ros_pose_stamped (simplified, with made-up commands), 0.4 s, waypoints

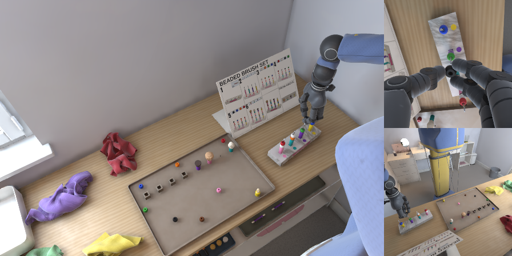R 538 -673 190, 4 -1 -100, -93 37 -4, 7, tips 0 -15 177, 15 15 178, -15 14 178. Base. Camera 133 215 1258, 50 -36 -79, -64 -77 -6
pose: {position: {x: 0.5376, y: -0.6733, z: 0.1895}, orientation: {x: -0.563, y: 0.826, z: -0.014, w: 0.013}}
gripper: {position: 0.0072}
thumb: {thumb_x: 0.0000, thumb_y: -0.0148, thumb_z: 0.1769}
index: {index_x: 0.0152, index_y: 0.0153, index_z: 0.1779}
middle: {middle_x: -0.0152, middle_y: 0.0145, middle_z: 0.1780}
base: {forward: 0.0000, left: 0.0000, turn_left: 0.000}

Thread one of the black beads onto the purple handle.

pose: {position: {x: 0.5369, y: -0.6735, z: 0.1649}, orientation: {x: -0.563, y: 0.826, z: -0.014, w: 0.013}}
gripper: {position: 0.0000}
thumb: {thumb_x: 0.0000, thumb_y: -0.0104, thumb_z: 0.1749}
index: {index_x: 0.0152, index_y: 0.0108, index_z: 0.1762}
middle: {middle_x: -0.0152, middle_y: 0.0116, middle_z: 0.1771}
